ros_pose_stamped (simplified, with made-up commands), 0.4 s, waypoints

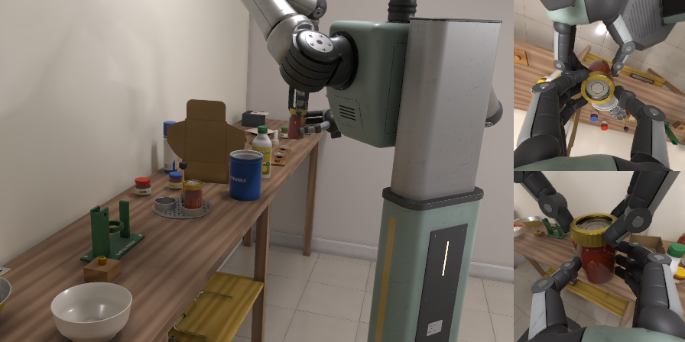R 454 -6 223, 30 93 -20, 95 -31 0, 47, tips 0 -35 145, 23 31 146, 0 30 146, -23 30 146. L 453 1 286, 2 2 -100, -86 50 -1, 46, tips 0 30 144, 23 -24 146, 0 -34 147, -23 -24 145. Base. Camera -941 934 590, 83 -47 -29, -48 -87 4
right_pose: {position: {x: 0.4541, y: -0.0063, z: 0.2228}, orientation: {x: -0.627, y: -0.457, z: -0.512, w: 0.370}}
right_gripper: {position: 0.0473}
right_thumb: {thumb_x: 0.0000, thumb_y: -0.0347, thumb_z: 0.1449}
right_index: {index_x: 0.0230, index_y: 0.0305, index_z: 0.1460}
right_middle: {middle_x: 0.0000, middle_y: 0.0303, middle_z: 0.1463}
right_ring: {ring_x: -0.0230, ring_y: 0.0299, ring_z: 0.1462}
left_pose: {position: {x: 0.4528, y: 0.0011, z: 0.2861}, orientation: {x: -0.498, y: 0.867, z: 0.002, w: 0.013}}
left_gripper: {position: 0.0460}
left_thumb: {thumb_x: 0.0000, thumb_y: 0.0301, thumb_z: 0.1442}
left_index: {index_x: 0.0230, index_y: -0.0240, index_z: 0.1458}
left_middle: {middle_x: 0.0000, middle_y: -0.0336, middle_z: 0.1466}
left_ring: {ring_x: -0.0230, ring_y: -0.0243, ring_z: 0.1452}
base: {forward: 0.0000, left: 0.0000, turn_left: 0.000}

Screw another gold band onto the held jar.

right_pose: {position: {x: 0.4535, y: -0.0063, z: 0.2241}, orientation: {x: -0.626, y: -0.457, z: -0.513, w: 0.370}}
right_gripper: {position: 0.0328}
right_thumb: {thumb_x: 0.0000, thumb_y: -0.0031, thumb_z: 0.1354}
right_index: {index_x: 0.0230, index_y: 0.0114, index_z: 0.1406}
right_middle: {middle_x: 0.0000, middle_y: 0.0119, middle_z: 0.1414}
right_ring: {ring_x: -0.0230, ring_y: 0.0130, ring_z: 0.1421}
left_pose: {position: {x: 0.4541, y: 0.0030, z: 0.2854}, orientation: {x: -0.183, y: 0.983, z: 0.002, w: 0.006}}
left_gripper: {position: 0.0312}
left_thumb: {thumb_x: 0.0000, thumb_y: 0.0009, thumb_z: 0.1334}
left_index: {index_x: 0.0230, index_y: -0.0120, index_z: 0.1423}
left_middle: {middle_x: 0.0000, middle_y: -0.0073, middle_z: 0.1389}
left_ring: {ring_x: -0.0230, ring_y: -0.0108, ring_z: 0.1414}
